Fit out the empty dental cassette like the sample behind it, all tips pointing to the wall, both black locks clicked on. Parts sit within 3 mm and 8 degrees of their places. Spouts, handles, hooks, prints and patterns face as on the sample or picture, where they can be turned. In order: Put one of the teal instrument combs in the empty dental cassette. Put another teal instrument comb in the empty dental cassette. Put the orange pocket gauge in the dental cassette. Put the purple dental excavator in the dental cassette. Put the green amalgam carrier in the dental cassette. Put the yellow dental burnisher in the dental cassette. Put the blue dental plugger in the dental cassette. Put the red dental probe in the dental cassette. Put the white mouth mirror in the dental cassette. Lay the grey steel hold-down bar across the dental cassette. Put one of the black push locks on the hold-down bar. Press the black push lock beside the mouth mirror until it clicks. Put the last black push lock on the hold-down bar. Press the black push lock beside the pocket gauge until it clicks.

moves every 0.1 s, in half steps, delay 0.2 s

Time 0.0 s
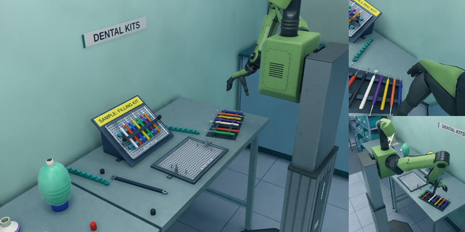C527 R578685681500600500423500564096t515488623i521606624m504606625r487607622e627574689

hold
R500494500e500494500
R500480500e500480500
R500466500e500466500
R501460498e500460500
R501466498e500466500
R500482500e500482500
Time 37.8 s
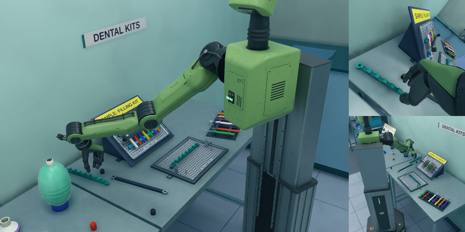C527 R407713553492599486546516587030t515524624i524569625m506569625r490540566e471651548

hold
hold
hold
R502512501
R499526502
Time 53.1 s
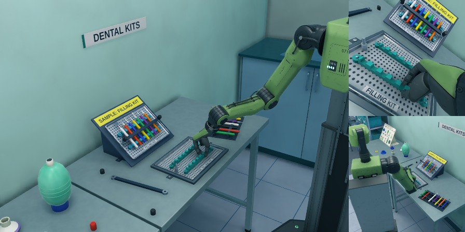C527 R526725592514598488419519555007t515534624i523557626m506557625r490538559e603672625

Rt500497500i500503500m500503500
Rt500496500i500504500m500504500
Rt500491500i501510500m500510500r500501503
Rt500493500m500509500r500501504
Rt500496500r500501505
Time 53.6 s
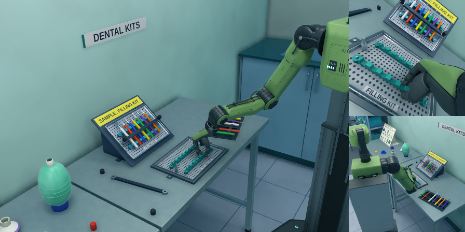C527 R526725592514598488419519555017t515530624i523561626m506561625r490538559e603672625

Ri500504500r500501504
Ri500503500r500501503
hold
Ri501503500
hold
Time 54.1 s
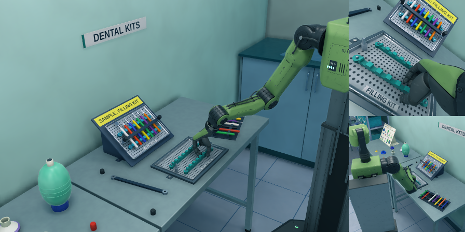C527 R526725592514598488419518555030t515524624i524570625m506569625r490540566e603672625

hold
R498492499
R498482499502500501500
R501468498501500503500i500499500
R503456499503500503500
R501444498503500503500i500498500
R501438498503500503500
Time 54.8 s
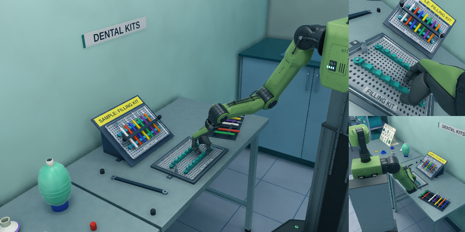C527 R526720592513599489418517555031t515524624i524571625m506569625r490540566e602671626

R501442498503500503500
R500454500503500503500
R500474500
hold
hold
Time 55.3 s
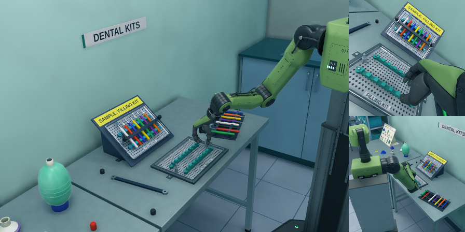C527 R526706592509599491418513556030t515524624i524569625m506569625r490540566e600669628

hold
Rt500499500i499502501
Rt500492501i498511502m500491494
Rt500479502i497523502m499478477
Rt500471500i494527500m500477462
Rt500472497i493523497m500486462
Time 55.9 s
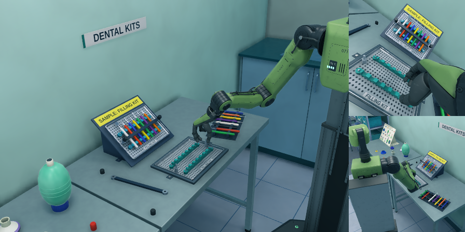C527 R526706592510599492418513556039t515516626i522581628m506558617r490540566e600669628

Ri494514496m501497475
Rm501499490
Rm500499494
Ri500503499m500499496
hold
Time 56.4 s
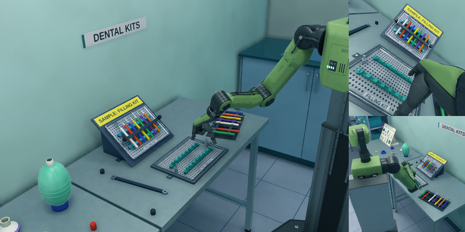C527 R526706592510599492418513556070t515488623i515602625m506544577r490540566e600669628

hold
B500500499
B496500491
B490500476
B483501458
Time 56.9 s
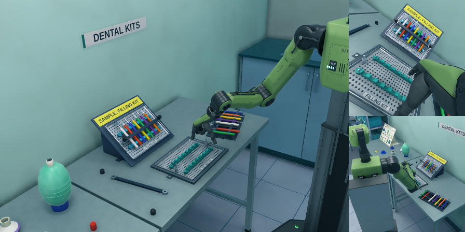C527 R526706593510599492418513556071t515488623i515604624m506543574r490540566e601669628

B477501443
R504498506 B473502434
R503498503500502500500 B472502432
B473502434
B476501442
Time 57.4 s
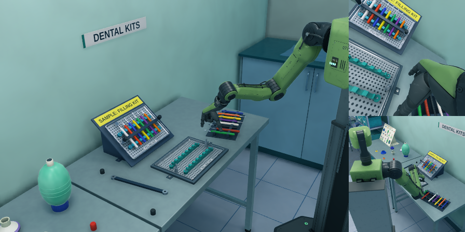C527 R543706630508599490432513572071t515488623i515605624m506543574r490540566e622669649

B481501454
R499500497 B487501468
B494500485
R495500496500498500500
hold
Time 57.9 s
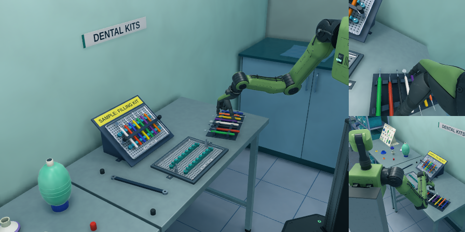C527 R559706654506599488444513582071t515488623i515605624m506543574r490540566e640669661

hold
hold
hold
hold
hold
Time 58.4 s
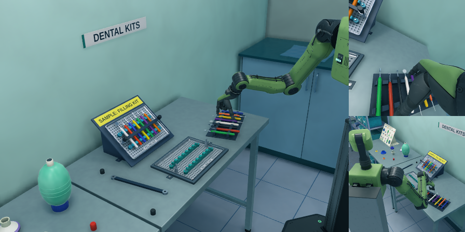C527 R558706653506599489443513581071t515488623i515605624m506543574r490540566e640669660

R501500507500506500500t500512501i500493501
R508500517501512498500t500517501i500488501
R513500530503520497500t500515501i500488501
R515502540503528497500t500513500i500493499
R517504550505536498500t500514500i500492499
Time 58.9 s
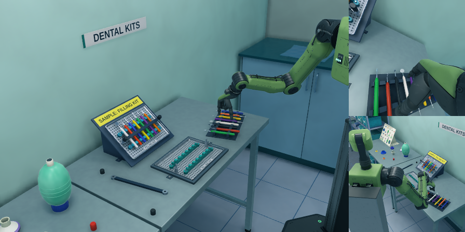C527 R560706656506599489450512586050t515503624i515592626m506543574r490540566e640669662

R522504558508542497500t500514500i500490500
R524504564508548497500t500512500i500488500
R525508564509550500500t500509500i500488500
R525512564511550501500t500508500i500488500
R525514564511550501500t500508500i500488500
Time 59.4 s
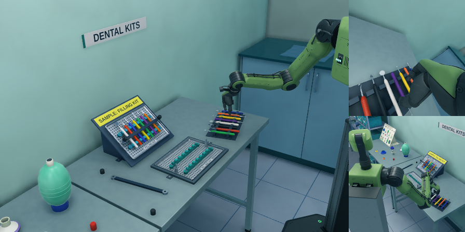C527 R565708671504600493487508599024t515521624i515577626m506543574r490540566e639665667

R524514562511548501500t501499500i500497500
R522514557513544501500t501509498i501490498m500500498r500501499
R520512547510534502500t500504500i500495500m500501500r500501500
R515508535508524502500t501508498i501491498m500500499r500500499
R511506520504514500500t500499501i499500501m500500501r500500501
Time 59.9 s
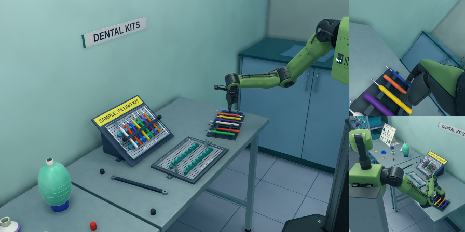C527 R570712687501600502527498596008t515530624i516564625m506543573r490541565e637663670

Rt500503499i500496499
Rt500509497i501490497m500500498r500500498
R501498498t500499500i500501500m500500501r500500501
R501502498m500500501r500500501
R500516500499500502500
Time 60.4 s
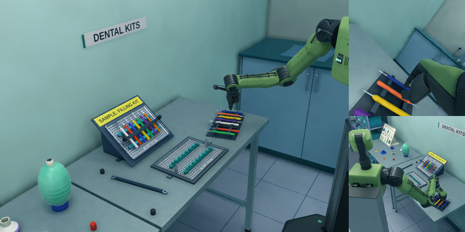C527 R572712689502600504533496594000t516537622i516556623m506543573r490540565e637662671

R500532500497500501500i499503501
R500540500497500501500
R500542500497500503500
R500534500497500503500t500500501
R500524500
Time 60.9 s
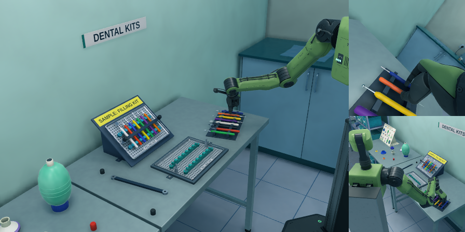C527 R572720689500600501533499594008t515531624i515563625m506544574r490540566e637664669

R500512500
hold
hold
R501500498
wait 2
Rt500506500i501495500
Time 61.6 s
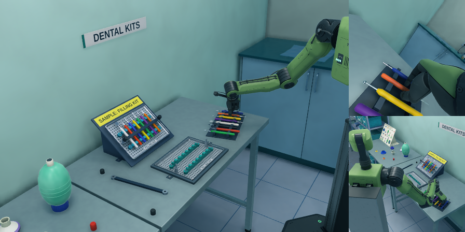C527 R572724689500600500533500594008t515531625i515563625m506544574r490540566e637664668

hold
Rt500506500i501495500
Rt499501499i500495500
Rt500500499i500495500
Rt500507498i500496498r500500499
Rt501512497i501493497m500500497r500500497
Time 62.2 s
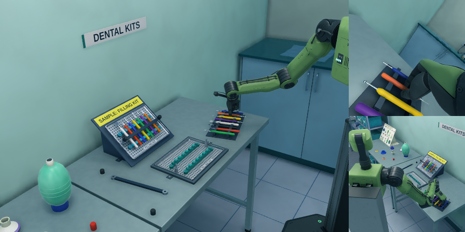C527 R572723689500600500533500594002t515534625i516558626m506543574r490540566e637664668

Rt502516496i502490496
Ri502490496m500500497r500500497
Rt501514496m500500497r500500497
Rt501513496i502489496m500500497
Rm500500497r500500497
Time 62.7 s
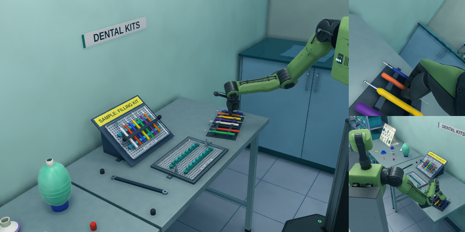C527 R572724689500600500533500594000t515535625i516557625m506544571r490541563e637664668

hold
R499494502m500500497r500501497
R499482502501500498500
R501466503504496500500
R501452507506490501500m500500497r500501498
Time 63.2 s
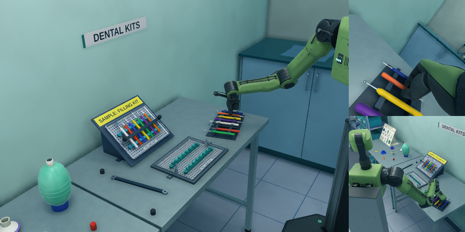C527 R572722689500600500533500594000t516535625i517557625m506544567r490541558e637664668

R506456516508478502500
R508472526510464502500
R508486530511452505500i501489496m500501498r500501499
R508492530513448506500
R506494529513448506500
